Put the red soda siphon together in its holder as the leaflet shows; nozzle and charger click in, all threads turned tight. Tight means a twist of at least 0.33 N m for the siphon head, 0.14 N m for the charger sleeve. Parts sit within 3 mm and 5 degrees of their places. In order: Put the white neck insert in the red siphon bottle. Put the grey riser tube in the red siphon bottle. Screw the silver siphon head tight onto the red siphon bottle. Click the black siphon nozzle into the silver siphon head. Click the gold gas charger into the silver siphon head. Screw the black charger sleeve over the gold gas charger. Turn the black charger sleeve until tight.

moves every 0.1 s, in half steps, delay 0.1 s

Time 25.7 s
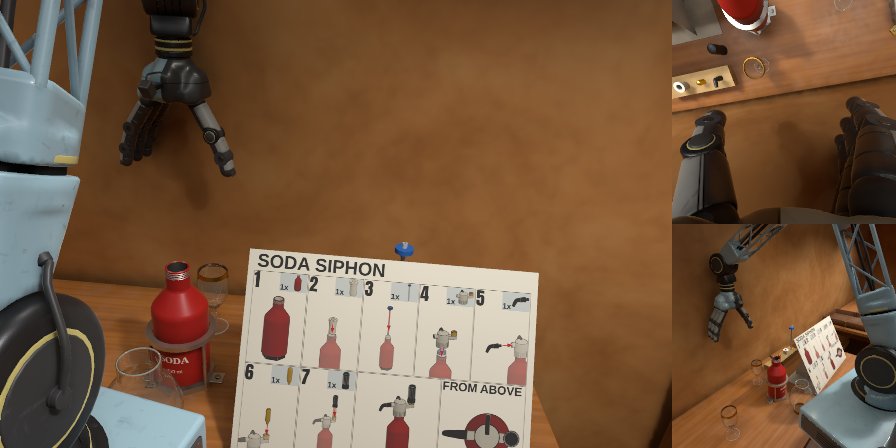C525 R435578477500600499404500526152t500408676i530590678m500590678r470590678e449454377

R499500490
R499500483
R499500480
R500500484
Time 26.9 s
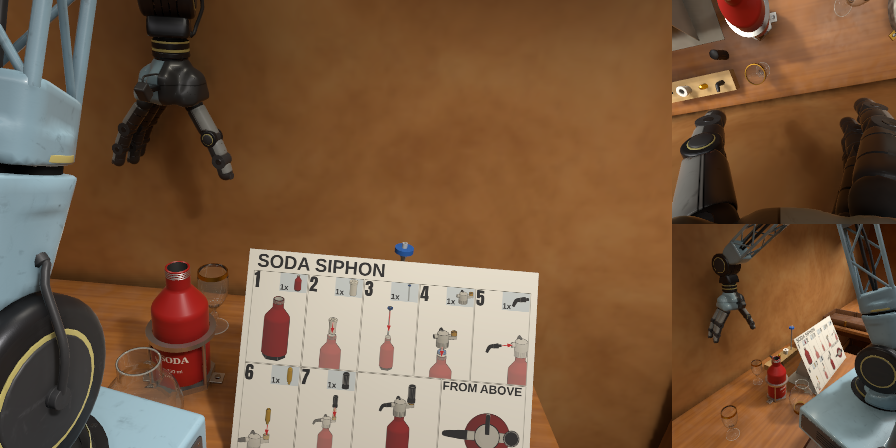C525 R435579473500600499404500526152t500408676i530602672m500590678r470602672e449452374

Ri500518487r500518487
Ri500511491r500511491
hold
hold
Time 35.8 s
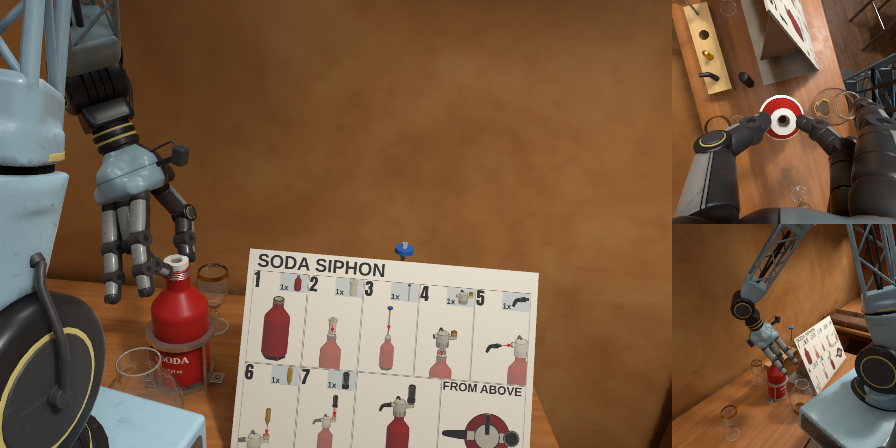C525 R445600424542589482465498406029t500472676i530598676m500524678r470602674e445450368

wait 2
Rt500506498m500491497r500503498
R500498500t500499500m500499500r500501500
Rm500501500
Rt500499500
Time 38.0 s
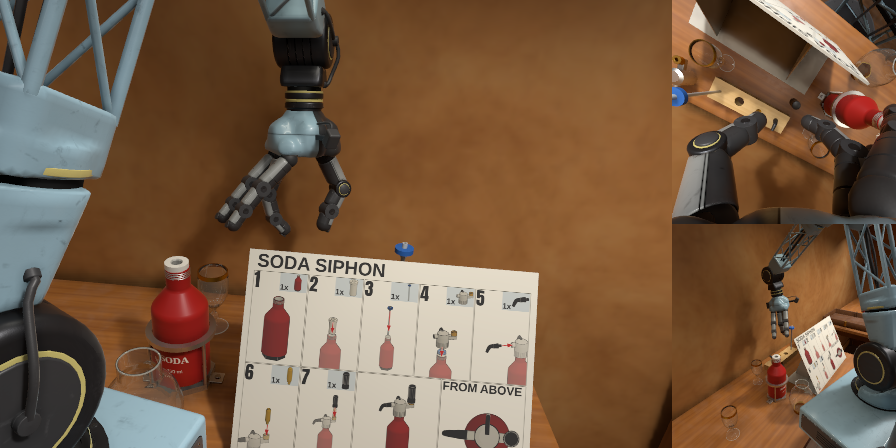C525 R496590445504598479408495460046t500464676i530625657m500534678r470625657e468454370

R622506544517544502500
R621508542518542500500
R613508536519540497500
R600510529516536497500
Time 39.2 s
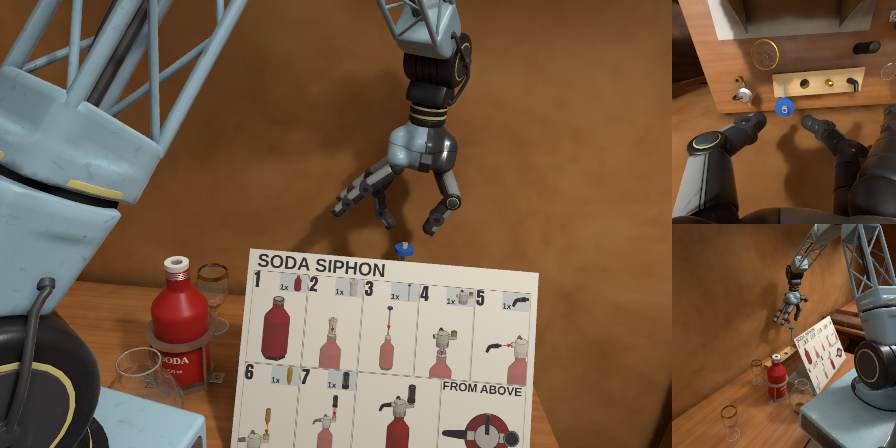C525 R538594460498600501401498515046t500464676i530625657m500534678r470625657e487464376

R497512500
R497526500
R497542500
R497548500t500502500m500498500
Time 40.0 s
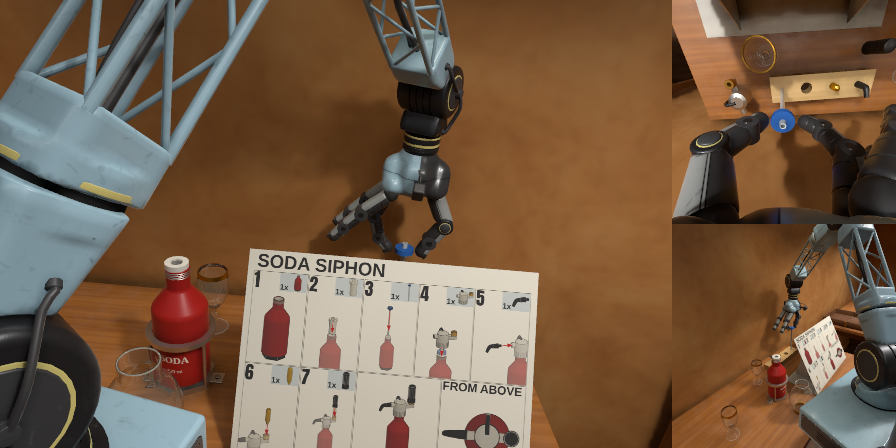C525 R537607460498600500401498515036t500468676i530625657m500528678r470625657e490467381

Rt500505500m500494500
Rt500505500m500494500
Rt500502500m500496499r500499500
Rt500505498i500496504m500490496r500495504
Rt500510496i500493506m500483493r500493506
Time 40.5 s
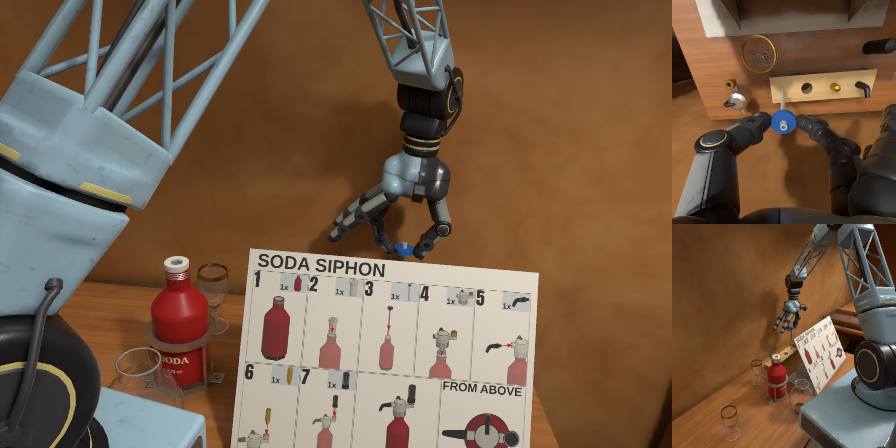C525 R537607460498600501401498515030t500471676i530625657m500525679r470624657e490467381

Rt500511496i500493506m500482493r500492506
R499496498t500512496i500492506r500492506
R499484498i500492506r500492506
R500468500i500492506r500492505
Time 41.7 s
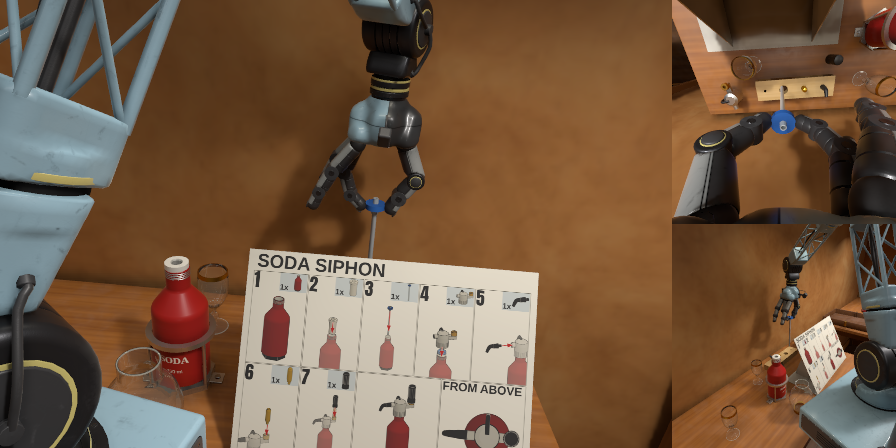C525 R519582453498600501401498515028t500472675i530599675m500523678r470596675e475454366

R388438456i500498501r500499501
R388438456497500503500
R389436457
R390434456
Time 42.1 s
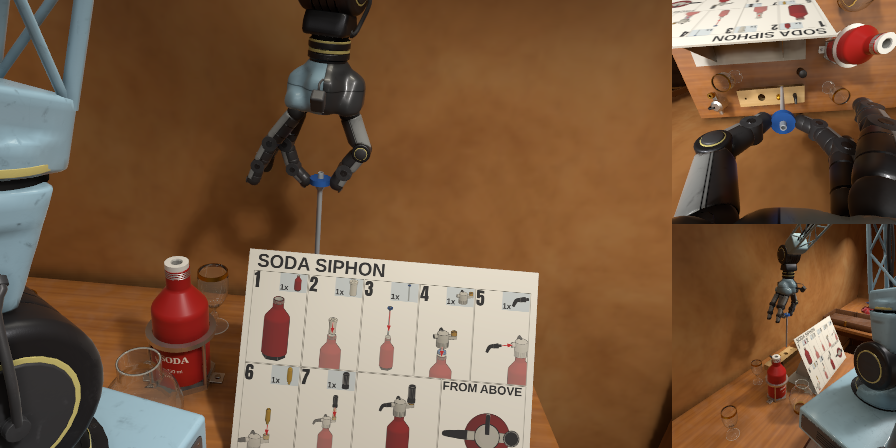C525 R495569443499600501401498515028t500472675i530598676m500523678r470595676e458446351

R390432456
R389434457497502503500
R386440457
R386446457
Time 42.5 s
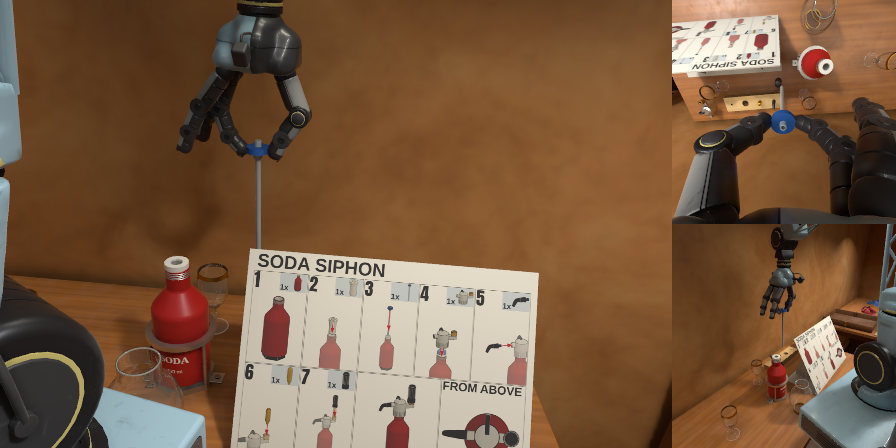C525 R472555434498600500401498516028t500472675i530597676m500523678r470595676e443442333

R389454457
R400466461
R427486472
R455500483500502503500
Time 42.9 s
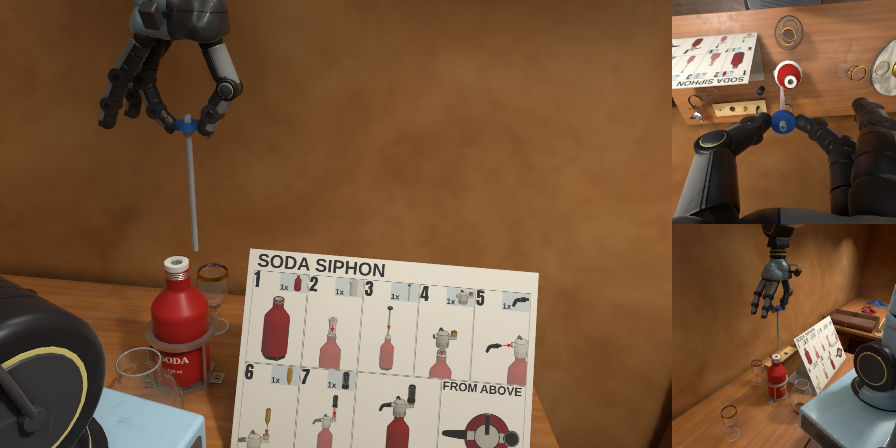C525 R450546426499600500401499516028t500472675i530597676m500523678r470595676e433442318

R482504494
R494502499498500501500
hold
R500500500
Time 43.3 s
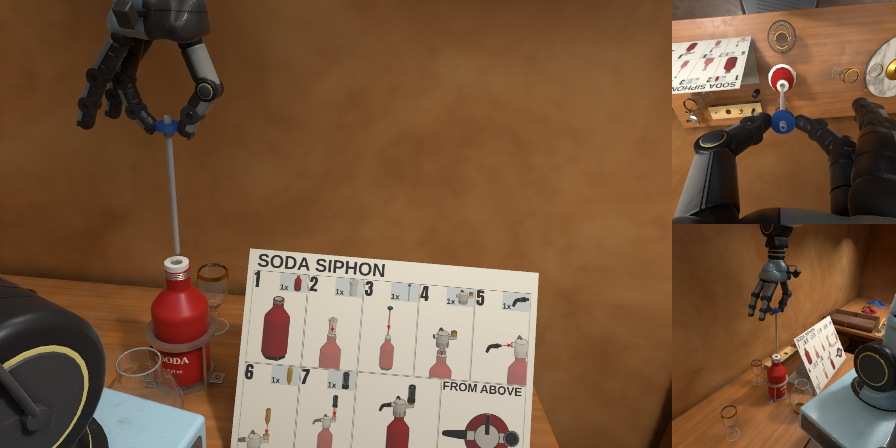C525 R446547424498600500401498516028t500472675i530597676m500523678r470595676e431442315

hold
hold
hold
R501510502501500502500
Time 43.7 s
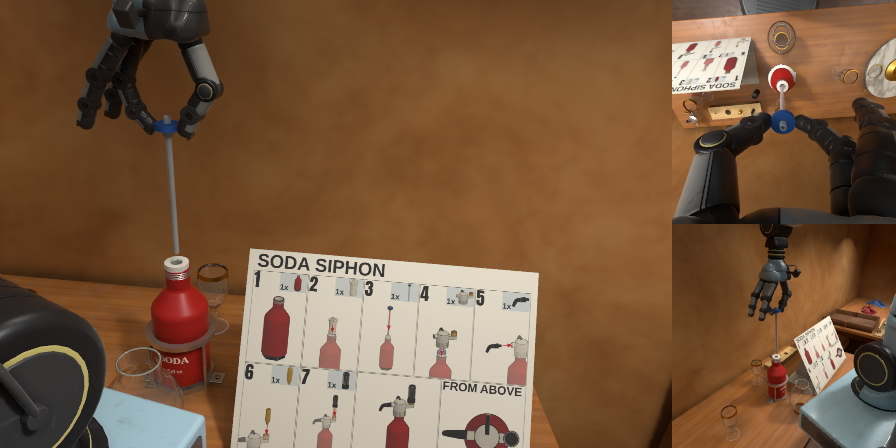C525 R446547424498600500401498516028t500472675i530597676m500523678r470595676e431442315

R503518500503500503500
R503520500
R500520500
R500526500
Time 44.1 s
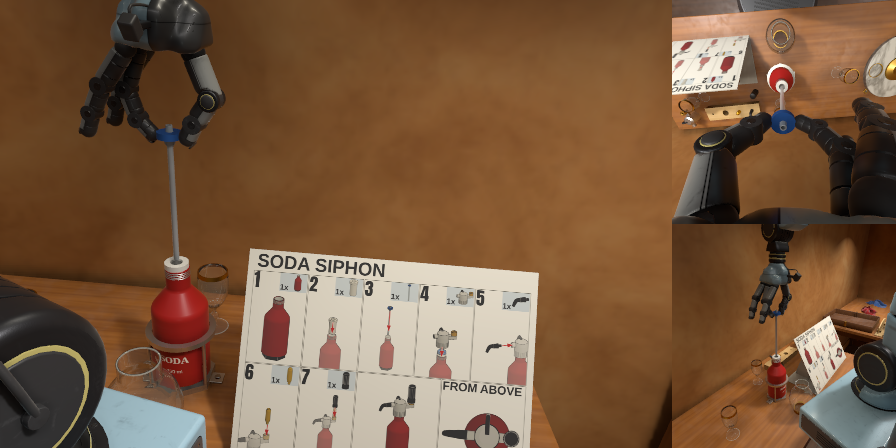C525 R446551424496600501401496516028t500472675i530597676m500523678r470595676e432442316

R500538500
R501562502
R500584500
R500596500
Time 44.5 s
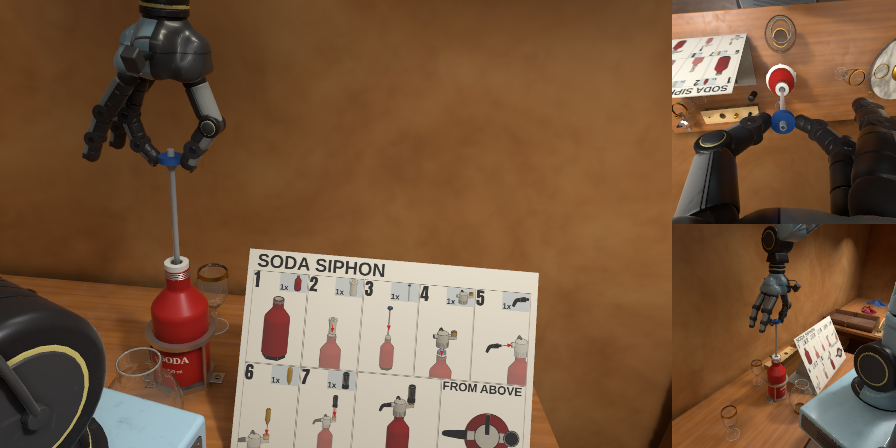C525 R446564424497600500401497516028t500472675i530597676m500523678r470595676e435441322

R500598500
R501600502
R501598502
R500592500
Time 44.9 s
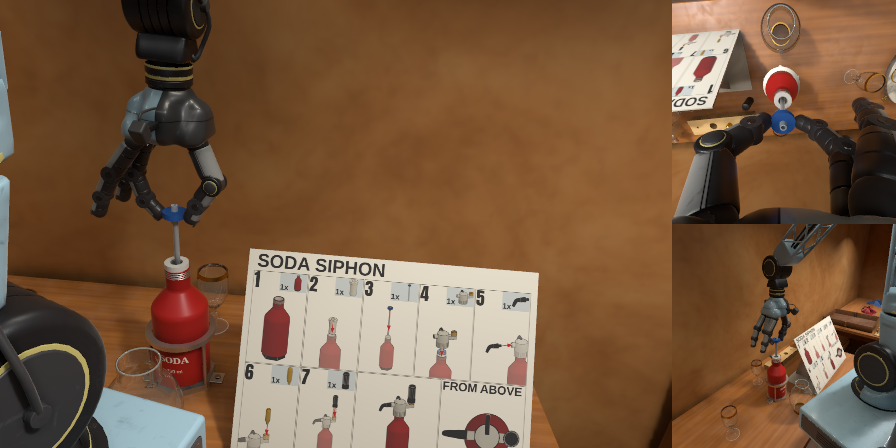C525 R446582424497600500401497517028t500472675i530597676m500523678r470595676e440442331

R500582500
R500558500
R500532500
R499512498
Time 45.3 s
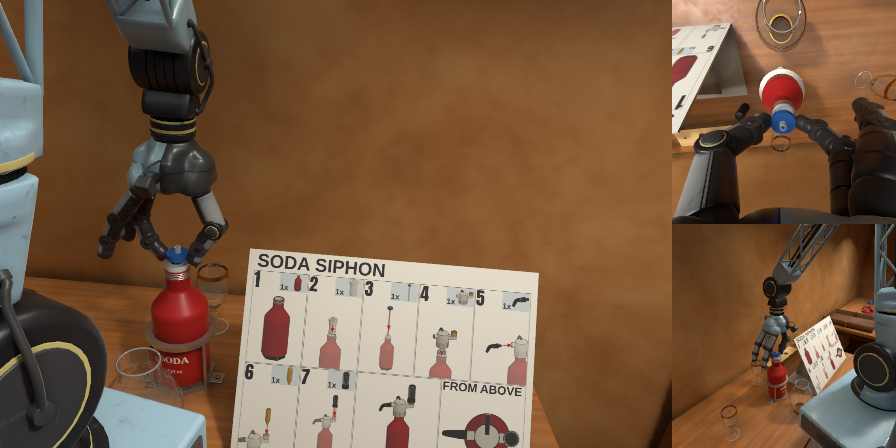C525 R446597425497600500401497516028t500472675i530597676m500523678r470595676e446443344

hold
hold
hold
Rt500509497m500487496
R501498502t500503499m500496499
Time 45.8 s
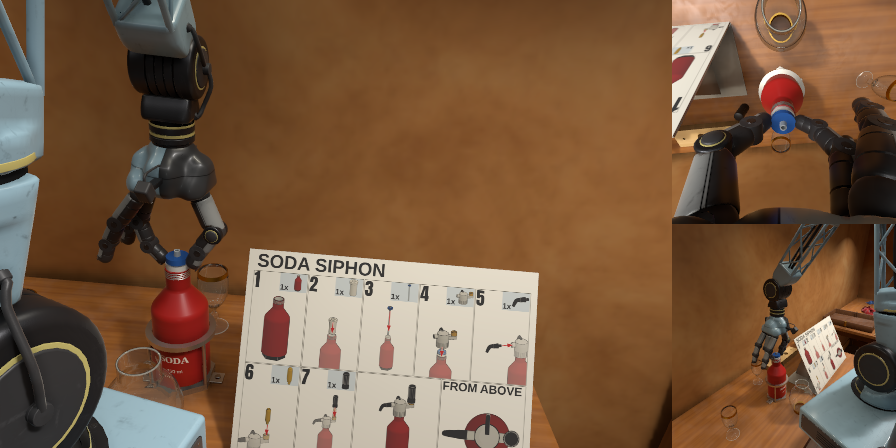C525 R446598424497600501401497516028t500472675i530597676m500523678r470595676e446443345

Rt500499500m500501500
hold
Rt500499500
R502496499t500499500m500500499
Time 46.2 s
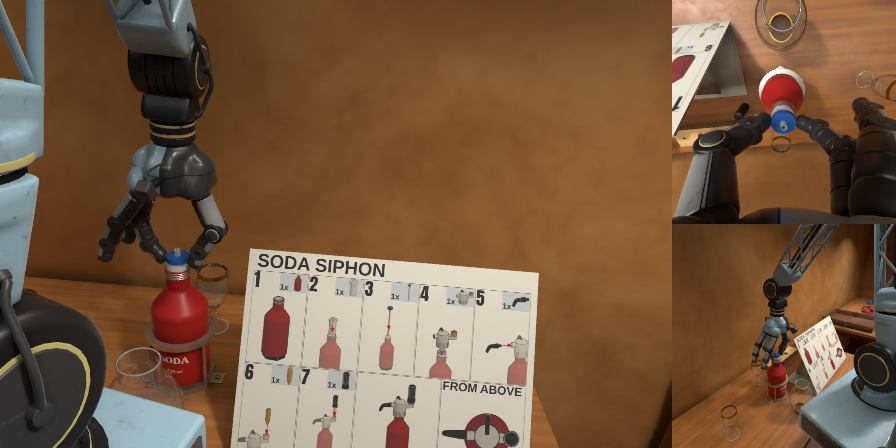C525 R446598424497600501401497516031t500471675i530597676m500525678r470595676e446443345

R502482499t500497500m500502500
R504468502t500498500i500502499m500502500r500502499
R520456512500502500500t500495500i500506497m500506500r500507497
R545454525499504498500t500492500i500516491m500509500r500518490
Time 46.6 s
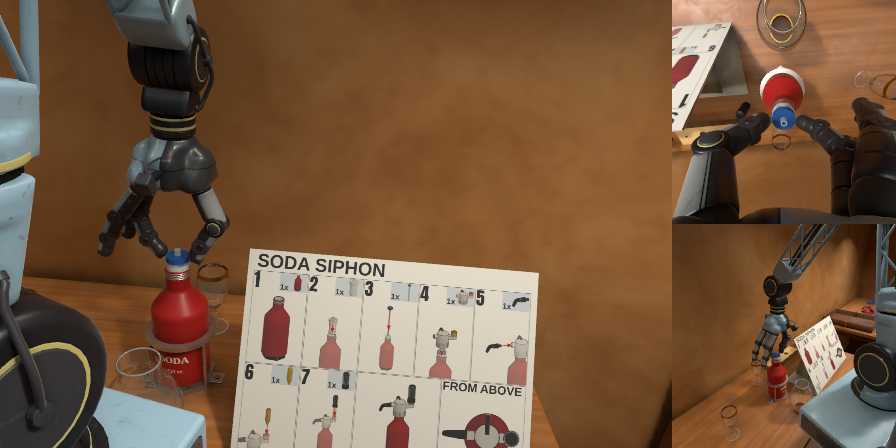C525 R447594424497600501401497516034t500469676i530597676m500527678r470595676e445443342

R579472541499504498500t500489500i500520487m500511500r500520488
R605496553499506498500t500489500i500517488m500511500r500518488
R617520556499506498500t500493500i500510492r500513490
R620532551499506498500t500497500i500509492r500509493
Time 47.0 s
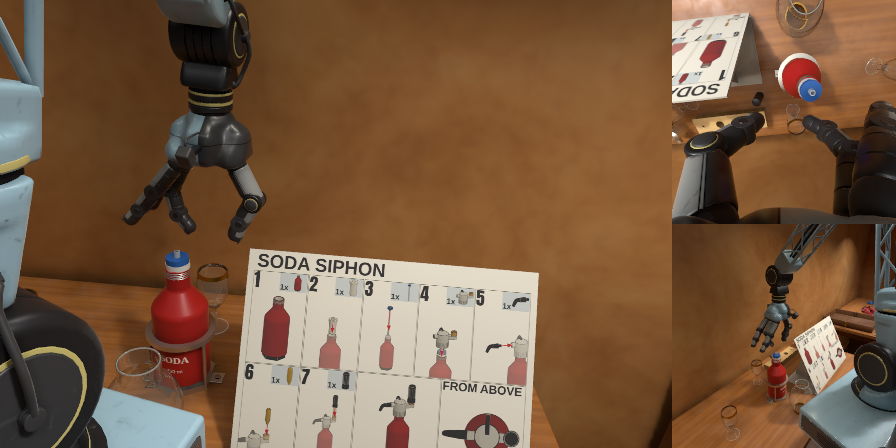C525 R461588432497600500402497519054t500460676i530615665m500537678r470615665e449444345

R621540542497506497500i500505496e573528569
R622544537497508497500i500505496
R625548531499508498500i500505496
R623548525499506498500i500503497
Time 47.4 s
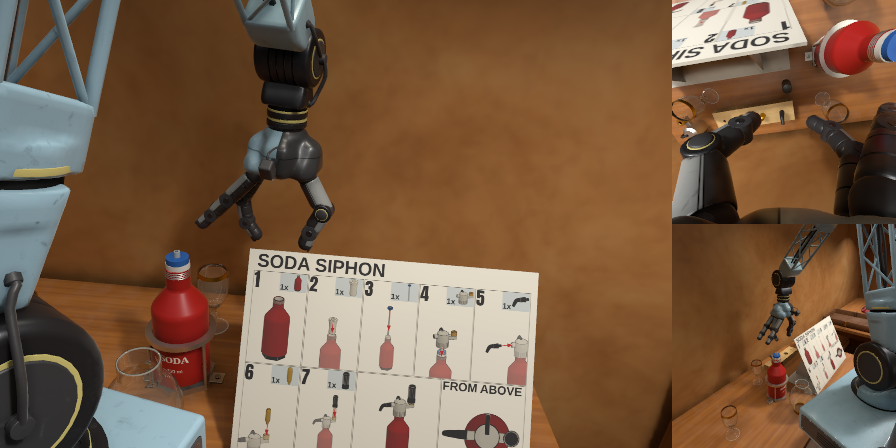C525 R487596442497600498403498524061t500457676i530622660m500541678r470624657e464449360

R623546522496506498500
R624544521496508498500r500500499
R626544520497508500500
R626542523497506500500r500501499
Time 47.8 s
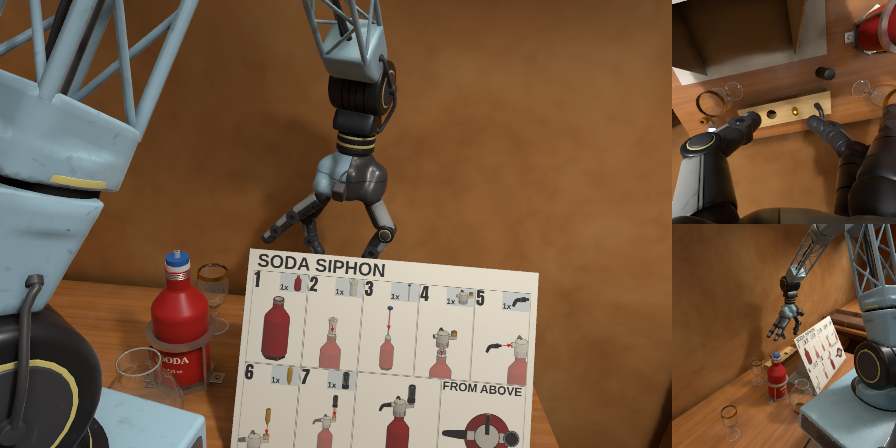C525 R513606447497600495404498529061t500457676i530624657m500541678r470624658e480458372

R627542524496506498500r500505496
R624540530497506497500r500505496
R622540534499506498500r500503497
R620542538499506498500
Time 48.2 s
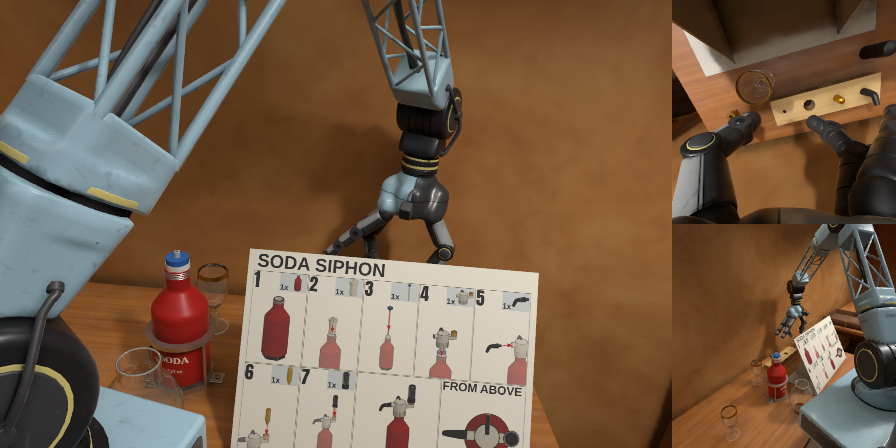C525 R539615452496600492406499534061t500457676i530625657m500541678r470625657e496471382

R610546538497506497500
R592546538497504497500r500503497
R561540530500504497500
R535532517
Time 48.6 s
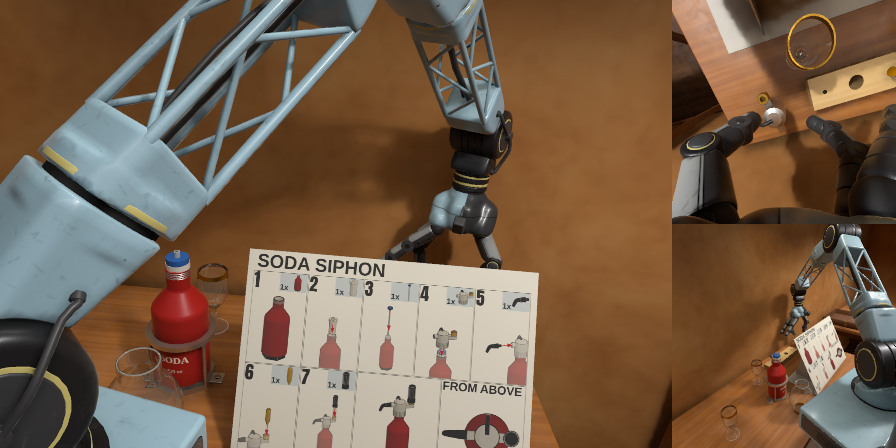C525 R562624460495599490407499537061t500457676i530625657m500541678r470622659e510487391

R512516508
hold
hold
R499500498500500500500
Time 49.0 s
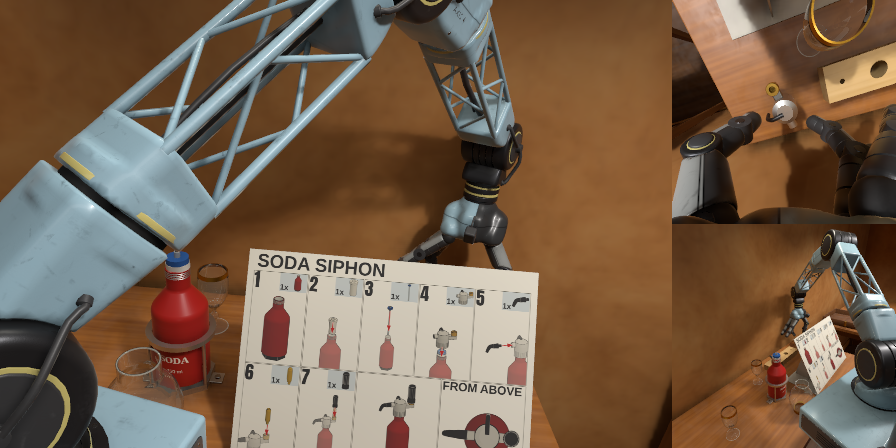C525 R567628462496599491408500538061t500457676i530625657m500541678r470622659e513492393

hold
hold
hold
R498516501
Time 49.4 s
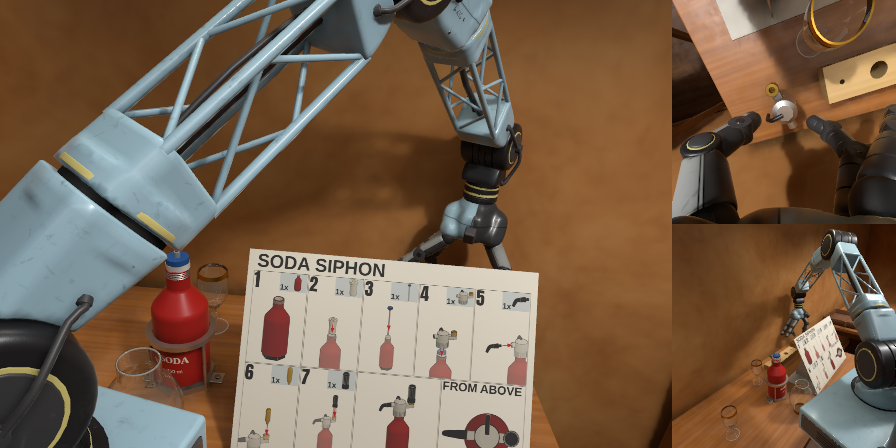C525 R567628462496599490408500538061t500457676i530625657m500541678r470623659e513492393

R498534504500502500500
R499554506
R499562506t500501500m500499500r500502498
R499556506t500505500m500495500
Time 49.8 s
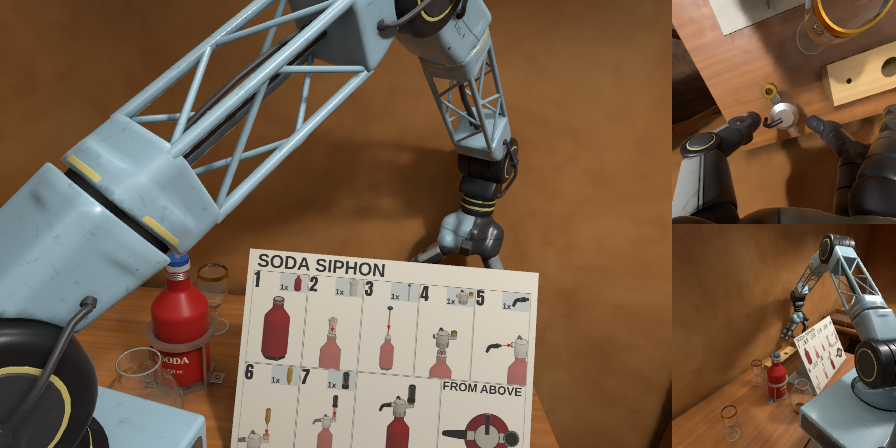C525 R567636463496599490408500539061t500457676i530625657m500541678r470623659e514496395

R499542506
R500520503m500495500
Rt500505500m500495500
Rt500505500m500495500
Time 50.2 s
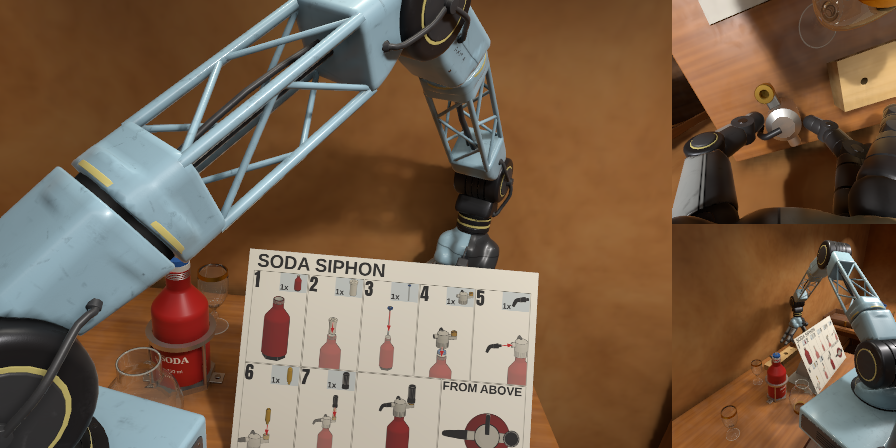C525 R567644464496599490408500539052t500461676i530625657m500537678r470622660e516502398

Rm500495500
Rt500505500m500495500
Rt500501500m500499500
Rt500508498i500497503m500488497r500501499
Rt500516496i500493506m500476492r500498502
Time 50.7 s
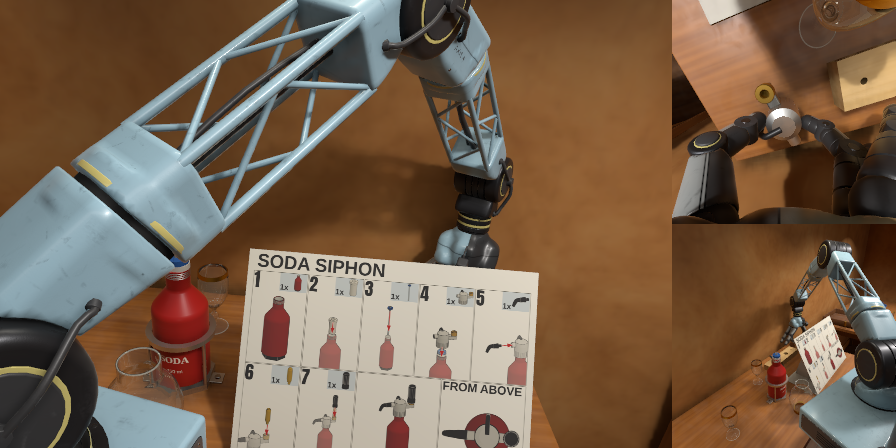C525 R567644464496599491408500539045t500465676i530625657m500533678r470621660e516501398

Rt500521493m500468488r500494505
Ri500492506r500492506
R500498500t500522493i500492506m500468488r500491506
R499486498i500492506r500493505
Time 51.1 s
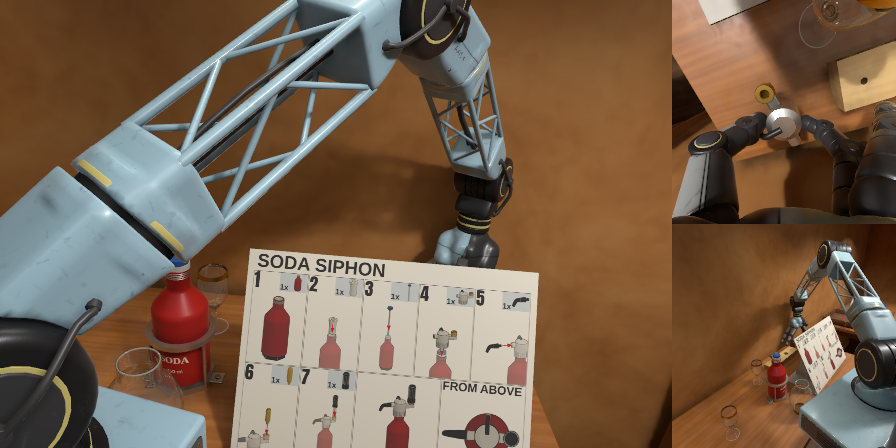C525 R567644464496599491408500539041t500467675i530616664m500531677r470614666e516501398

R496468498500496500500i500492505r500492505
R481442493501484502500i500492505r500492505
R463422487501472502500i500492505
R445404481500466503500i500492505r500495503e458424462
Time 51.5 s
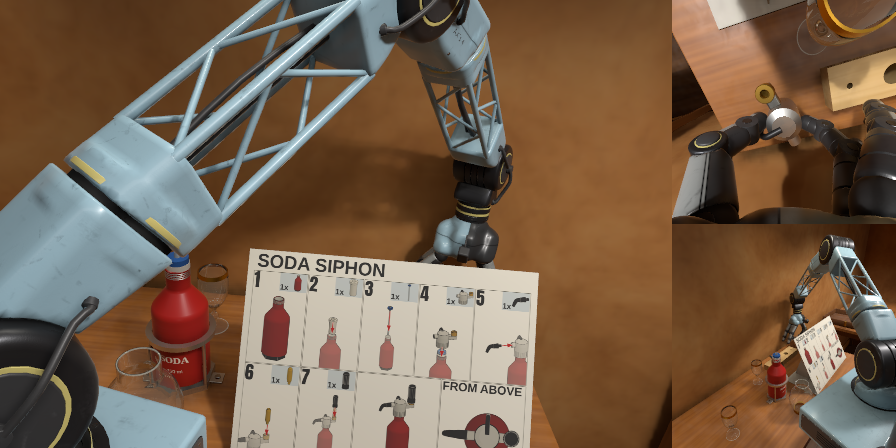C525 R564636463496600491405499532041t500467675i530607670m500531678r470605672e515497395

R428398479497464505500i500493504r500496502e451422460
R417402478495466507500e447424461
R411408478494468505500e442428462
R404414479491470502500i500498501r500497501e438434466
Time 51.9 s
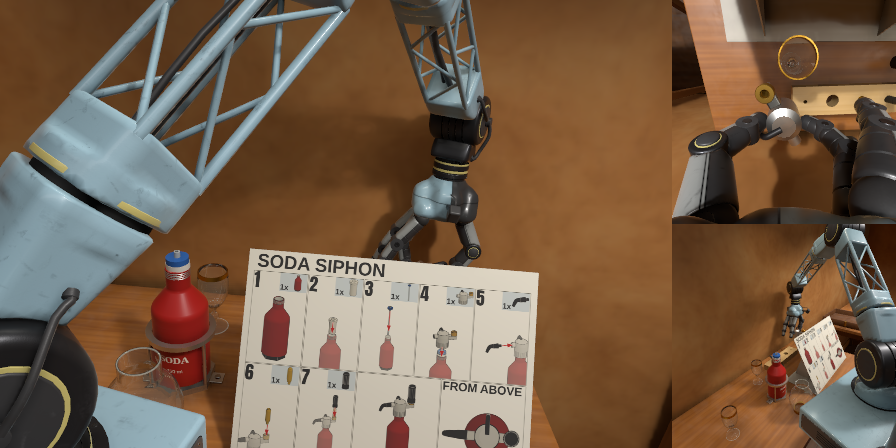C525 R549615458496599489400496507041t500467675i530599675m500531678r470600674e505480387

R397420479490472501500
R391426479489474499500
R387432477489476499500i500498500r500497501
R383442475490478498500
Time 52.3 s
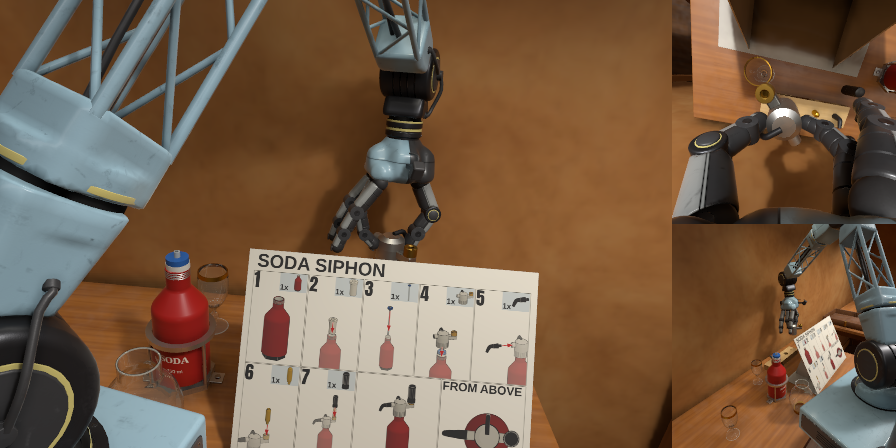C525 R524597453500598481401497485041t500467675i530597676m500531678r470597675e487464378

R380448472492478496500
R378454469493476495500t500521494i500498501
R377460468495476497500
R376468463497474497500
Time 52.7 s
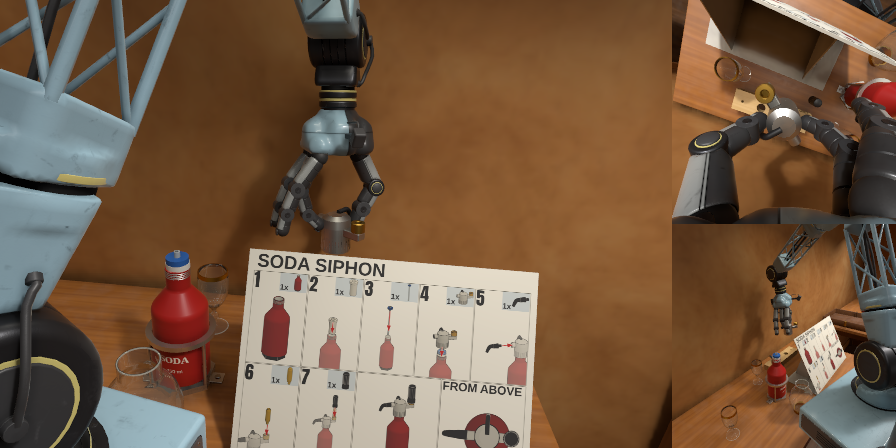C525 R503589447507597479405500470041t500467675i530595676m500531678r470595676e475456371

R376474460499472498500
R376476458501470502500
R378480456504468502500
R380484449505464503500
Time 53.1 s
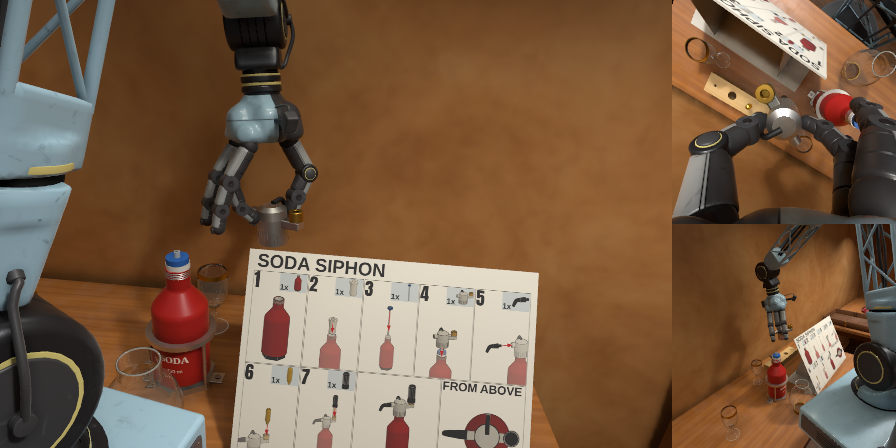C525 R477583439512598482413502451041t500467675i530594676m500531678r470595676e460448360

R380488447506462508500
R390492449506460510500
R406496453507460512500
R434500464506468510500
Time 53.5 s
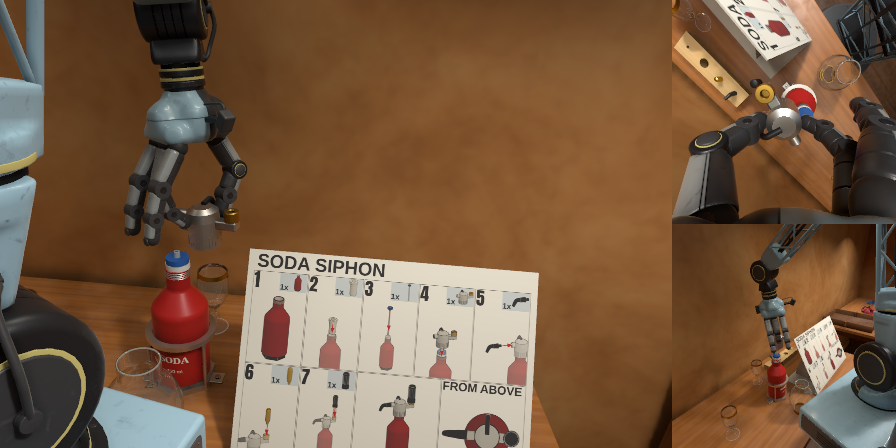C525 R453582428513599490431502428041t500467675i530594677m500531678r470595676e447443345

R462502480502478509500
R485502494499488506500
hold
hold
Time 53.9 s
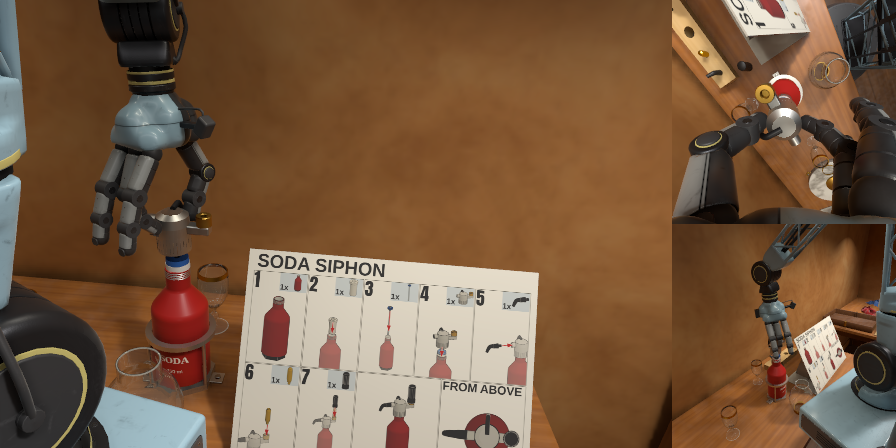C525 R445582424509599494442500419041t500467675i530594677m500531678r470595676e442442337

hold
hold
R502500499
R502500499500502500500
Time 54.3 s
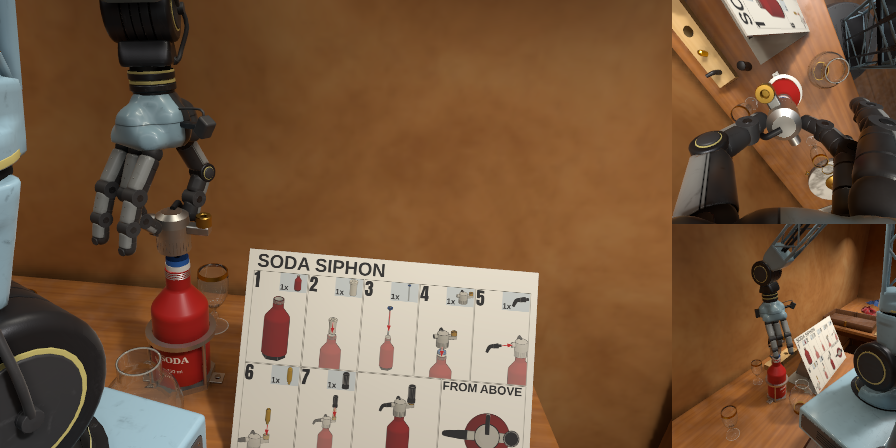C525 R445582424509599494441500419041t500467675i530594677m500531678r470595676e442442337

R503502500498504501500
R503502500498506501500
R503504500498506501500
R503506500500504500500
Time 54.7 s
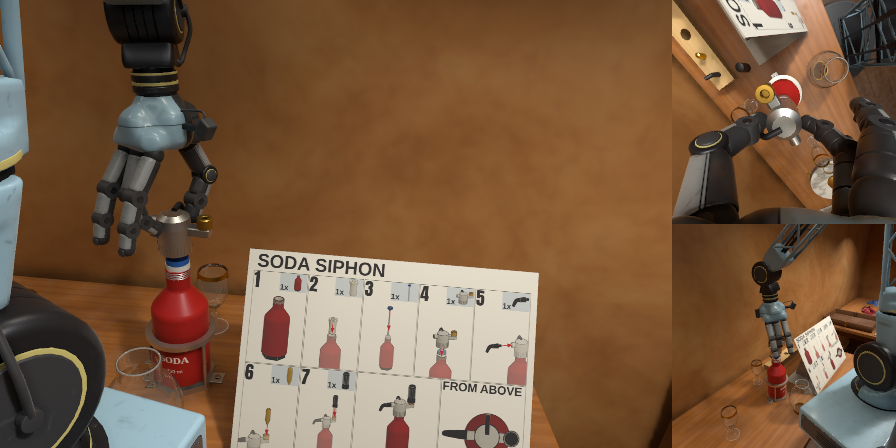C525 R446583424508599493439499421041t500467675i530594677m500531678r470595676e442442338

R503508500
R500510500499502498500
R500510500
R500510500500500500500
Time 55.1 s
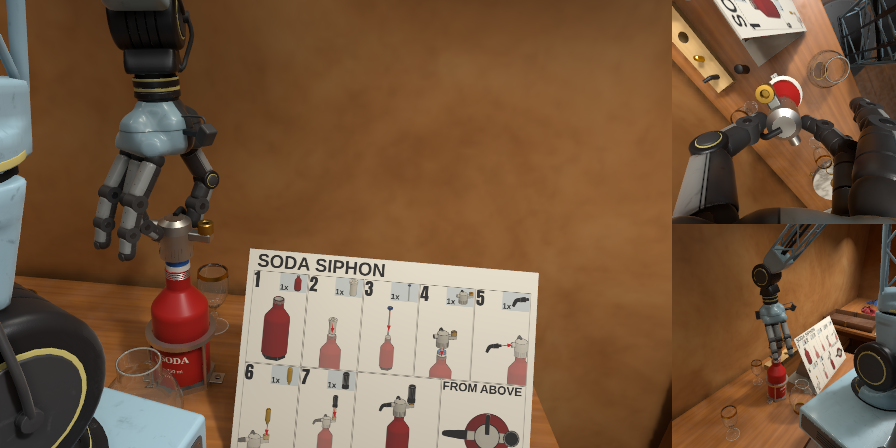C525 R446585424508599492437499422041t500467675i530594677m500531678r470595676e443442340

R502510499
R500510497
R500510500
R498510501
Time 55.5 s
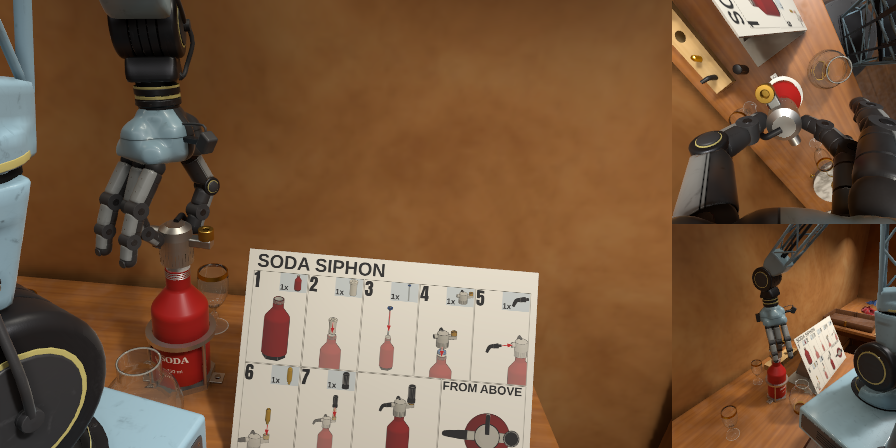C525 R446587424508599492438499422041t500467675i530594677m500531678r470595676e444443342

R500508500
R500508500
R500508500
R500508500
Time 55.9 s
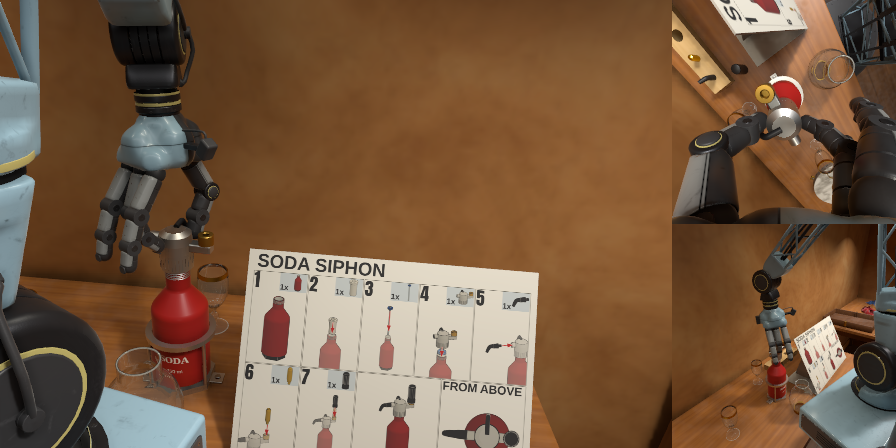C525 R446589424508599492437499422041t500467675i530594677m500531678r470595676e445443343

R501508502
R500506500
R500498500
hold
hold
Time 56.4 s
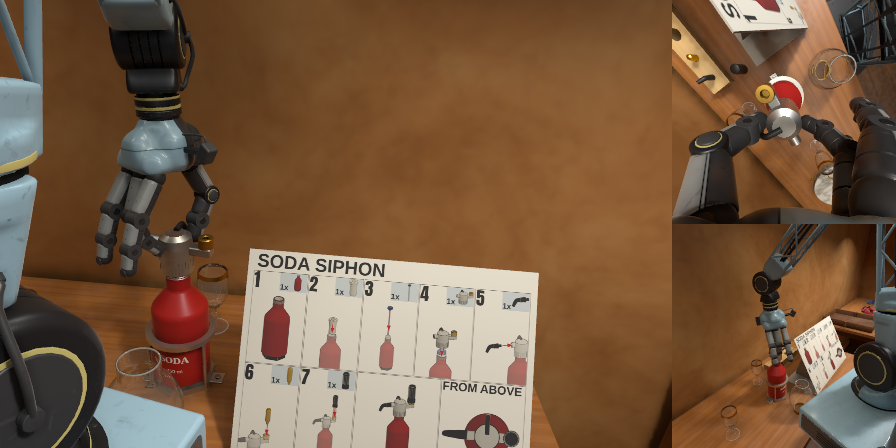C525 R446591424508599492438499422041t500467675i530594677m500531678r470595676e446443345

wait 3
R500500500500516500500
R500500500500534500500
R503500500500552500500
R503500500500562500500
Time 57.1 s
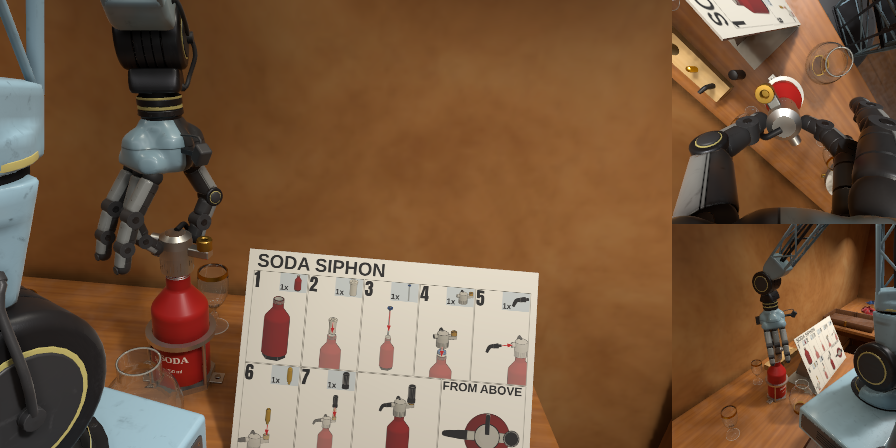C525 R446591424506599490422499437041t500467675i530594677m500531678r470595676e447443346

R503500500500568500500
R503500500500568500500
R502500499501568502500
R503500500501566502500
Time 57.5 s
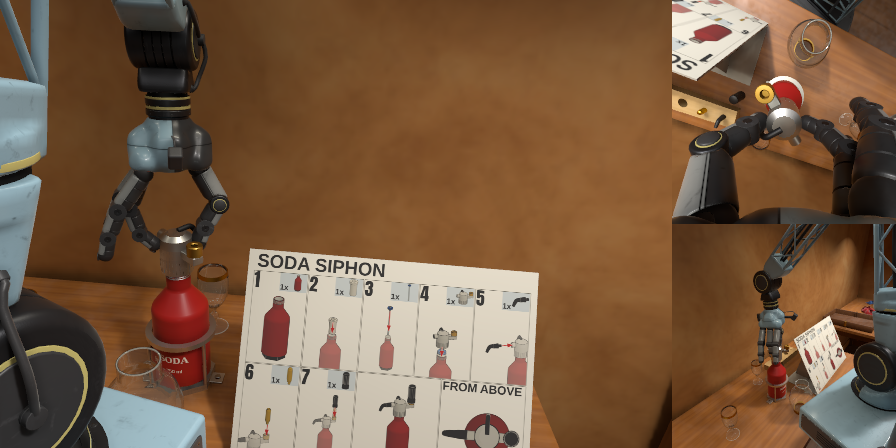C525 R446591424502599489403499476041t500467675i530594677m500531678r470595676e447444346

R502500499500556500500
R502500499498542501500
R502500499500524500500
hold
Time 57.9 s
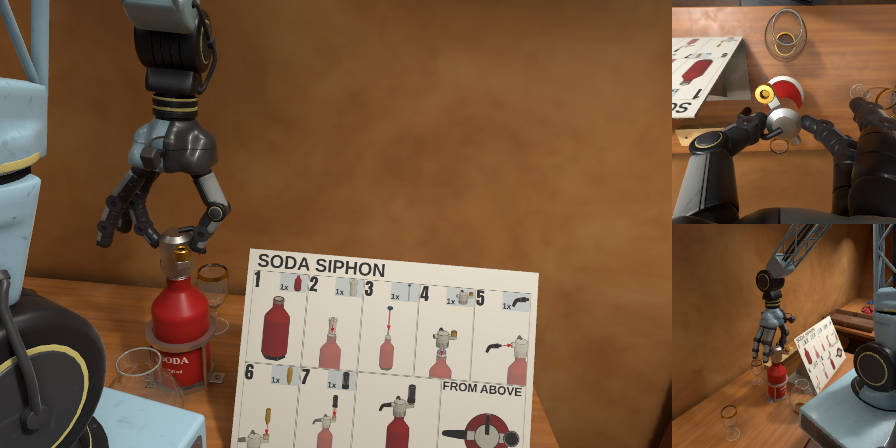C525 R447591424497599489401499514041t500467675i530594677m500531678r470595676e447444346

hold
Rt500516495m500475492
Rt500505499m500491498
Rt500499500m500500501
Rm500501500
R500498500t500499500
Rt500499500m500500499
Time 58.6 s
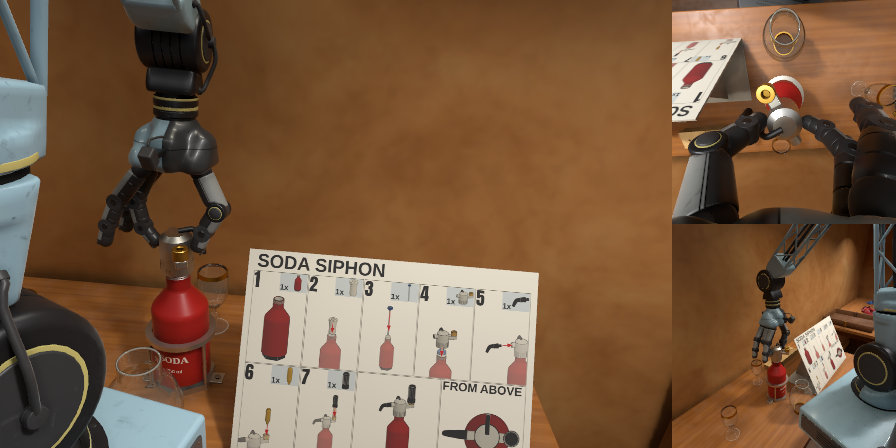C525 R447591424497599489401499515045t500466676i530594677m500534678r470595676e447443346

R501498494504500499500t500497500m500501499
R500498487512500498500t500492500i500510495m500505500r500510495
R499496483515500496500t500490500i500517491m500510500r500519489
R496496483515500496500t500498500i500517491m500503500r500520489
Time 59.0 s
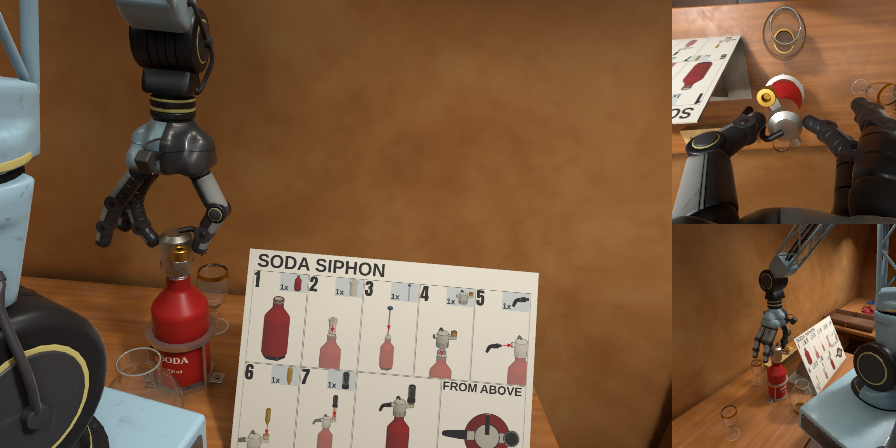C525 R447590423498600494401499515052t500462676i530599674m500537678r470599674e445443343

R489498483t500497500i500516489m500502500r500518488
R478500474503502500500t500498500i500514490m500501500r500512491
R460500468t500493500i500511491m500505500
R441500466500502500500t500498500i500507494m500501500r500505496
